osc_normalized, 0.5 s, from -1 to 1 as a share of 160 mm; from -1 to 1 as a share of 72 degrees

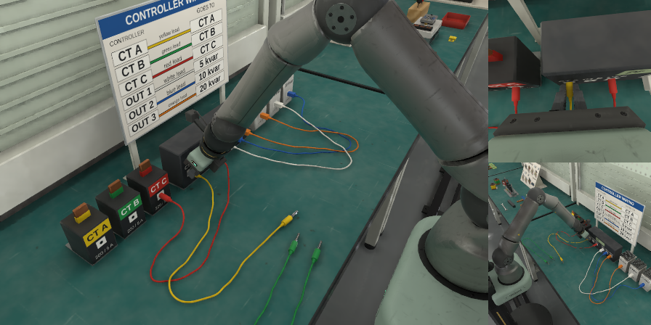R 667 37 57, 53 -1 -85, -1 -100 1, 13. Base. Camera 139 584 684, 44 -65 -62, -83 -56 0

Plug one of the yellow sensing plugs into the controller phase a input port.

[0.011, -0.001, -0.006, -0.002, -0.001, -0.002, 0.46, 0.000, 0.000, 0.000]
